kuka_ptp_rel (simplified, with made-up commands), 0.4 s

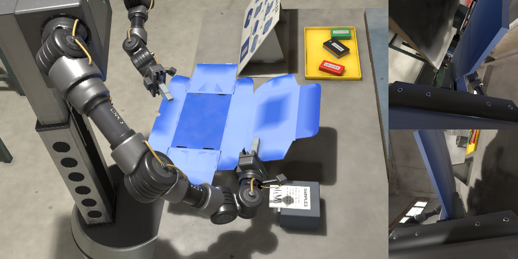R joints 45 50 -93 59 33 67 -34, 550 -309 141, 26 97 0, 33 -9 -94, 2. L joints 23 32 -102 116 31 -8 -62, 287 -45 111, 41 -90 -13, 20 -5 98, 3. Torso joints 834. Base. Camera 424 -1223 1259, -4 67 -75, 99 -6 -11

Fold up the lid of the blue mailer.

R: PTP_REL {A1 -0.57, A2 -0.16, A3 -1.70, A4 -3.29, A5 8.22, A6 3.51, A7 -9.52}
R: GRIP(0.0)
L: PTP_REL {A1 3.89, A2 -3.70, A3 1.87, A4 2.25, A5 -8.85, A6 -15.90, A7 18.83}
L: GRIP(0.0)
